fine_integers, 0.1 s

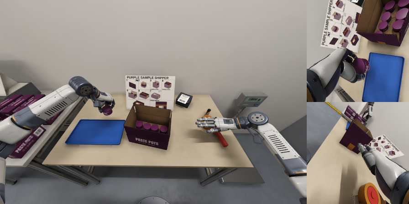R 463 -352 126, 8 27 -96, 28 92 28, 28, tips 56 104 75, 27 143 97, 4 150 106, -17 144 98, -39 120 88. L 568 289 224, 1 30 -95, -70 68 21, 33, tips 15 -15 124, 15 -80 126, 6 -45 63, -10 -43 56, -22 -42 51. Base. Head 0 43. Camera 133 0 688, 73 0 -68, 0 -100 0
46334,-35241,12581,4480,30397,4321,2803,5553,10378,7473,2711,14314,9680,436,15048,10583,-1716,14441,9794,-3904,12043,8845,56788,28871,22436,-11388,27677,4188,3263,1525,-1457,12439,1526,-7979,12565,620,-4462,6268,-1007,-4252,5617,-2190,-4175,5113,0,0,0,-3,7489

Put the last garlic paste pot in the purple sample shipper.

46311,-35272,12595,4482,30389,4336,2842,5583,10402,7500,2626,14263,9733,484,15411,10108,-1713,14444,9790,-3953,12274,8505,55912,22270,24836,-10637,27905,4130,1715,1615,-3186,12163,1695,-6077,12263,620,-4464,6259,-1013,-4305,5588,-2159,-4192,5127,0,5,2,16,7489
